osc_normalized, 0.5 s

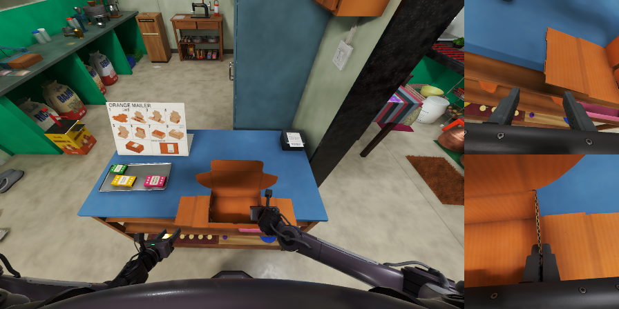R 436 -129 835, 57 -1 -82, -2 -100 0, 2. L 341 263 806, 77 -21 -60, -3 -95 30, 60. Base. Head 0 50. Camera 130 1 1578, 64 0 -77, 0 -100 0

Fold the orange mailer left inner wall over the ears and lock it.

[0.002, 0.000, -0.001, 0.000, 0.000, 0.000, 1.00, 0.223, 0.005, -0.249, -0.014, -0.011, 0.012, -0.10, 0.000, 0.000, 0.000, 0.000, 0.000]
